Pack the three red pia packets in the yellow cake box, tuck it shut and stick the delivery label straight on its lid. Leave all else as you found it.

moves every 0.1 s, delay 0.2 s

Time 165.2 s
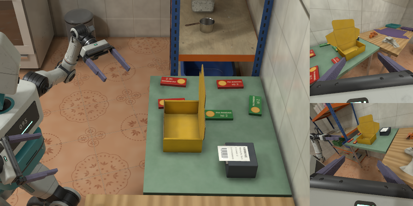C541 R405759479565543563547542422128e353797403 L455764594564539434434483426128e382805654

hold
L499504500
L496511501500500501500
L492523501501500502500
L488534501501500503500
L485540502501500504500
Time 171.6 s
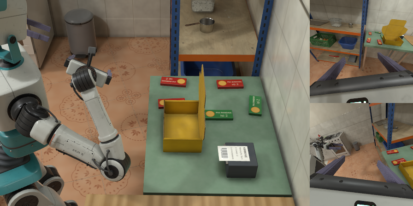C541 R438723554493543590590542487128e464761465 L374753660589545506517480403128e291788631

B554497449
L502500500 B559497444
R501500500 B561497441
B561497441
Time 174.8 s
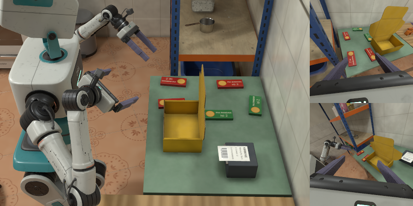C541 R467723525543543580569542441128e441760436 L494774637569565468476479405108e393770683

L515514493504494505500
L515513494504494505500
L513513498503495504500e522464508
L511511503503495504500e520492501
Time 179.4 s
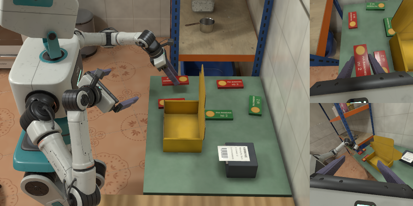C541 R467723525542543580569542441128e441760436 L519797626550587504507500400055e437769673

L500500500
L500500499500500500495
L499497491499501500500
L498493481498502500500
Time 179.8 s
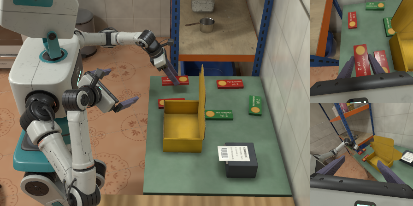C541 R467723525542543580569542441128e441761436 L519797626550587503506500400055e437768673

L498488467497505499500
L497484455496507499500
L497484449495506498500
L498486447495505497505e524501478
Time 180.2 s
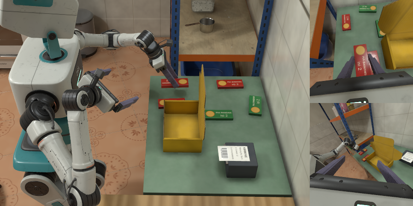C541 R467723525542543580569542441128e441761436 L518793616551586498501497400054e441769670

L499490446e529492476
L500493446498502501500e532484475
L503497447500502502500e533479472
L506501449501501502500e532478468
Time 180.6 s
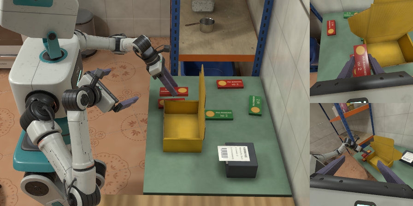C541 R467723525542543580569542441128e441760436 L517788592552585490495492400054e452769660

L511507451503500501500e529482462
L516513455504499501500e523492457
L516524462504498500500e514503460
L514534471503498499500
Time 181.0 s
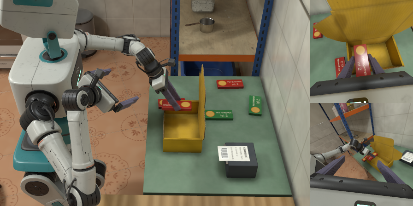C541 R467723525542543580569542441128e441760436 L520790570550586493494495400054e466760644

L509536482
L505533491500500499500
L502527497500500499500
L500521499
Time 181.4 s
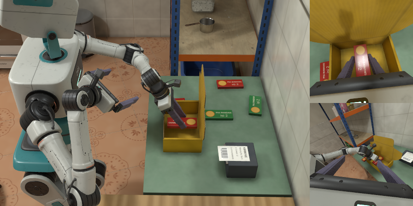C541 R467723525542543580569542441128e441760436 L525803559550586498497500400054e469763630

L500513500
L500507501500500500514
L500503500
hold
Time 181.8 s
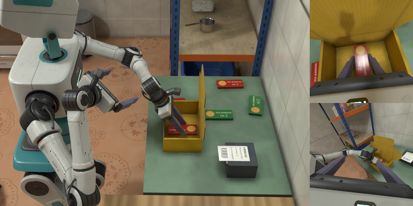C541 R467723525542543580569542441128e441760436 L525811558551586498497500400054e468767630

hold
hold
hold
hold
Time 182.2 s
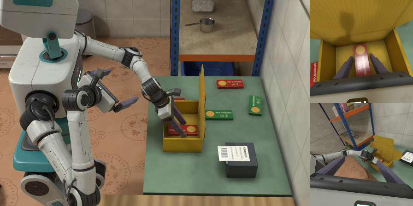C541 R467723525542543580569542441128e441761436 L525812558551586498497500400068e467767630

hold
L499494501
L497485502
L495472506500500501500
L494462513500500502516e508473514
L494460524499500502500e505470524
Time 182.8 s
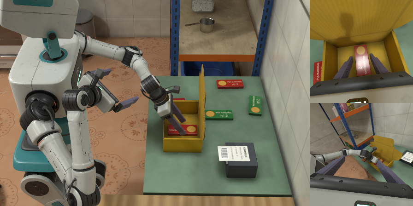C541 R467723525542543580569542441128e441761436 L524805560551586498497500400068e468765631

L494464533499501503500
L494474541499501504500
L494483546499500504500
L494492550500500503500
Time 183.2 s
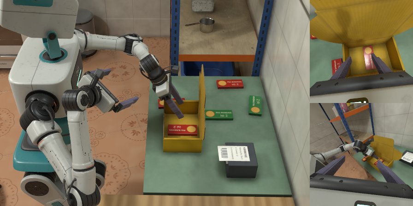C541 R467723525542543580569542441128e441761436 L522790573547588496496498400084e468755643

L493500551501500503500
L492506551501499504500
L493510548501498504500
L495519535501496506500
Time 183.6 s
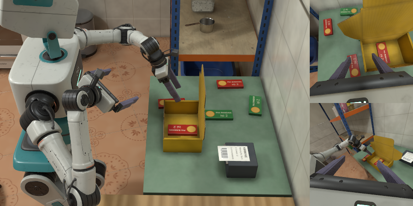C541 R467723525542543580569542441128e441761436 L520788593544590496496498400084e461754657

L498526520501494508500
L501526508501495506500
L502521501
L501512498501499501500
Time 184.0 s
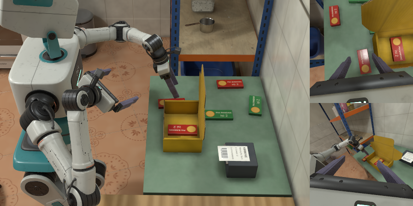C541 R467723525542543580569542441128e441761436 L518798606535594500503499400084e454756665

hold
hold
hold
L501503506
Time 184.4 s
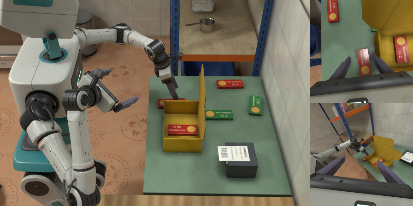C541 R467723525542543580569542441128e441760436 L519801605534594501504500400084e455757664

L502508510499499500500
L503518503
L504525493500501500500
L504523493501501500500
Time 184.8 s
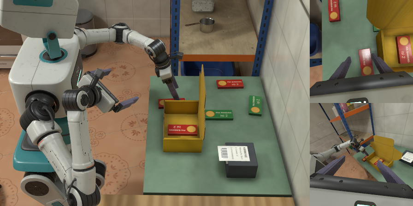C541 R467723525542543580569542441128e441761436 L520805607534594501505499400084e453758665

L503515497
L501508500
hold
hold
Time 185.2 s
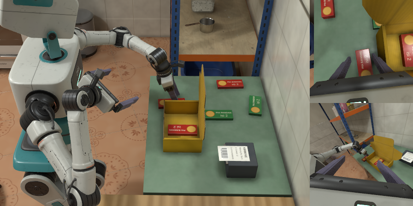C541 R467723525542543580569542441128e441760436 L521813605534594501504500400084e453761664

L500499500500500500469
hold
hold
hold
hold
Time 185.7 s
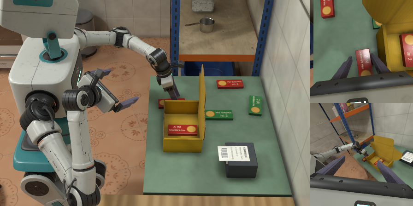C541 R467723525542543580569542441128e441761436 L521812605534594501504500400056e453761664

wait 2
L500495500
L500489500
L499477499
L498468497
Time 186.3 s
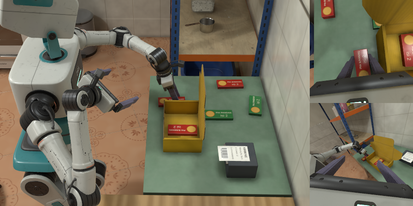C541 R467723525542543580569542441128e441761436 L521810605534594501504500400055e453760664

L498470496501501500500
L498479496
L499489498
hold
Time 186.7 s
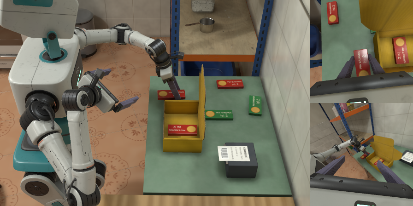C541 R467723525542543580569542441128e441761436 L520798604534594502503501400055e456756663

L500499500
hold
L500498499500500500495
L499491497500501501500
L497483492501503502500
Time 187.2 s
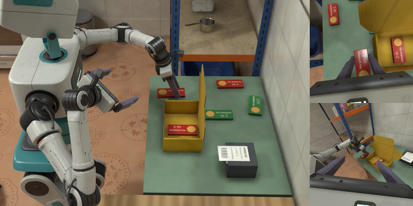C541 R467723525542543580569542441128e441761436 L520797604534594502503501400055e457755662

L495477478501503503500
L496475464500503503500e523477478
L503484454e525471473
L511494449499501500500e524481465
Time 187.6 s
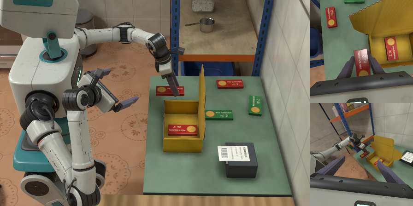C541 R467723525542543580569542441128e441761436 L518789597531595501499501400054e460753659

L518502448499501499505e521493460
L522507450499501498500
L523516454499500497500
L521525460499500497500
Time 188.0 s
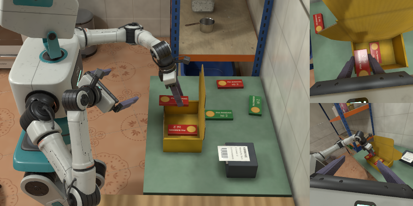C541 R467723525542543580569542441128e441760436 L523788575530595500497501400054e471744643

L516531472499500497500
L510533483
L505529492
L502523497
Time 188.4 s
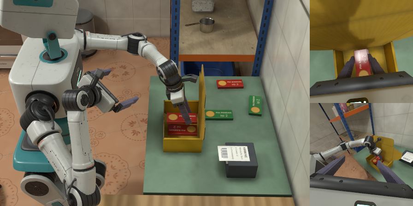C541 R467723525542543580569542441128e441760436 L530799560533594500498501400054e475747627

L501515499
L500508500500501500514
L500503500
L500501500500500500500
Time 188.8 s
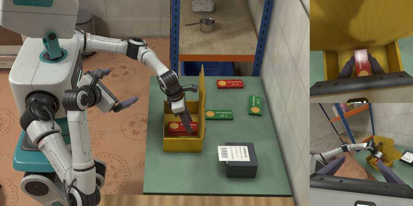C541 R467723525542543580569542441128e441760436 L531808558534594499497500400054e474752625

hold
hold
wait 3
L499494501
L498486503500499499500
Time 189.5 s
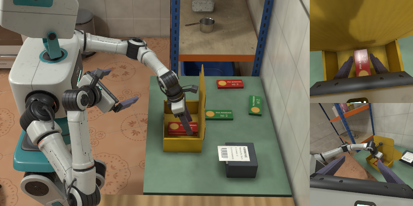C541 R467723525542543580569542441128e441760436 L531808558534594499497500400068e474752625

L497473510500498497500
L496464521501497494540
L497464533502495491500
L498470542503494489500
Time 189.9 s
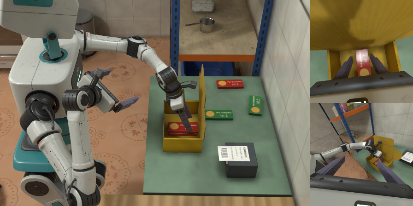C541 R467723525542543580569542441128e441761436 L531802560536593500499500400068e474750627

L500477547503494489500
L500483550502494490500
L501490551501496491500
L501496551500499494500
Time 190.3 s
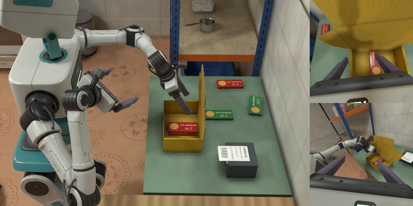C541 R467723525542543580569542441128e441761436 L530787580552585507508503400108e469745647

L502502551498502497500
L503506550497504499500
L506511548496505501500
L511513545496505502500
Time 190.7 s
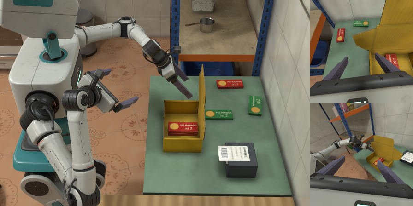C541 R467723525542543580569542441128e441761436 L531786602559581505508500400108e456746667

L521513541
L531512536499500500500
L540510529500497498500
L546508522502494496500
